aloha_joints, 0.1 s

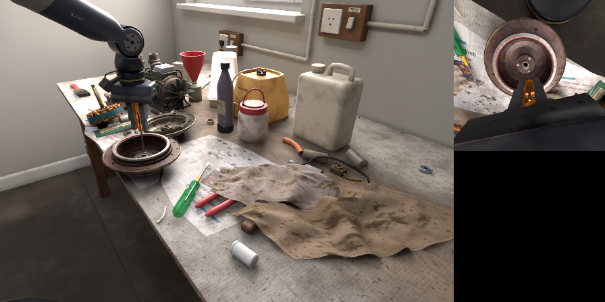R joints -5 50 73 0 57 -40, 585 48 122, 0 0 -100, -71 71 0, 19. Torso joints 505. Base. Camera 356 -702 461, 50 71 -49, 82 -57 0
[-0.093, 0.880, 1.272, -0.004, 0.987, -0.693, 0.17, 0.505, 0.000, 0.000, 0.000]

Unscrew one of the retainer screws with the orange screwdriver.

[-0.093, 0.888, 1.270, -0.003, 0.986, -1.215, 0.00, 0.505, 0.000, 0.000, 0.000]
